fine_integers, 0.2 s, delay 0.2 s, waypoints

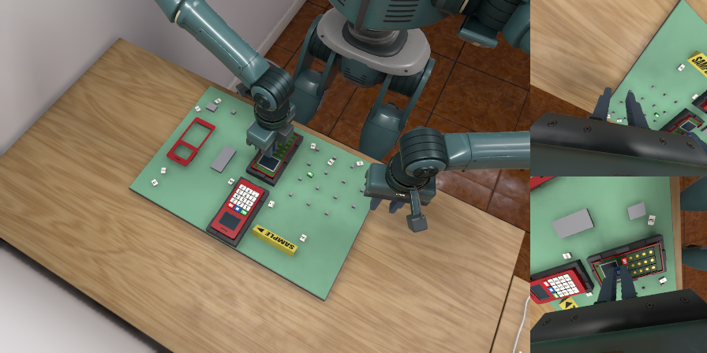R 394 -65 66, 1 0 -100, -100 9 -1, 9. L 418 204 114, 0 0 -100, 34 -94 0, 27. Base. Camera 791 139 838, -39 -21 -90, -49 87 1
39446,-6524,6584,-21171,23142,-81,932,41828,20375,11398,-30925,-5402,-17,2672,0,0,0

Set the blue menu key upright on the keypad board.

38031,-5849,6030,-22201,22268,-11,677,41846,20365,11382,-30896,-5379,29,2672,-49,-14,3
